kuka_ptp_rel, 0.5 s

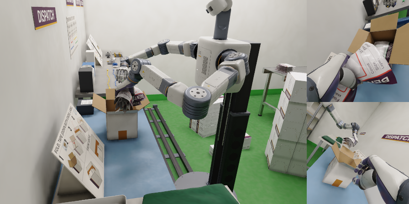R joints 78 70 -101 70 -7 71 71, 533 -361 233, 15 58 -80, 19 78 60, 16, tips 15 31 124, 21 62 126, 4 62 125, -12 63 122, -28 65 109. L joints 71 38 -67 105 66 -72 24, 556 79 267, -6 2 -100, -77 64 6, 21, tips 15 -27 125, 21 -65 125, 4 -61 126, -13 -58 122, -27 -59 110. Torso joints 740. Base. Camera 655 1118 702, -21 -90 -38, -98 21 3

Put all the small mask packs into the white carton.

R: PTP_REL {A1 -0.04, A2 -0.01, A3 -0.01, A4 -0.01, A5 0.02, A6 -0.01, A7 -0.06}
L: PTP_REL {A1 5.81, A2 -26.17, A3 -5.43, A4 -17.06, A5 -12.35, A6 -16.15, A7 33.21}
L: GRIP(17.3)
